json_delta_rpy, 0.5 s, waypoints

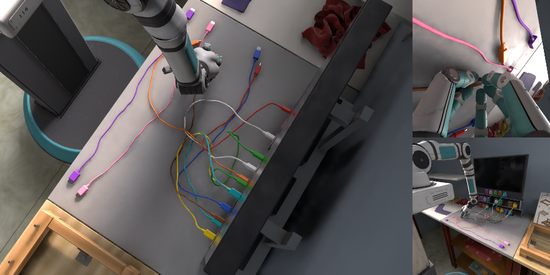R 472 216 24, -18 58 -79, 37 79 49, 15, tips 0 -21 146, 14 -5 147, 7 9 147, -8 11 147, -21 -5 147. Base. Camera 748 -245 1274, -11 19 -98, 85 53 1

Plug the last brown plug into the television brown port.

{"arm": {"position": {"x": 0.1, "y": 0.0, "z": -0.9}, "grip": 0.00, "thumb": {"thumb_x": 0.0, "thumb_y": 7.6, "thumb_z": -3.1}, "index": {"index_x": -10.9, "index_y": 3.6, "index_z": -6.7}, "middle": {"middle_x": -6.2, "middle_y": -8.8, "middle_z": -7.1}, "ring": {"ring_x": 6.6, "ring_y": -9.1, "ring_z": -7.0}, "little": {"little_x": 12.0, "little_y": 2.4, "little_z": -6.3}}, "base": {"forward": 0.1, "left": 0.1, "turn_left": 0.0}}
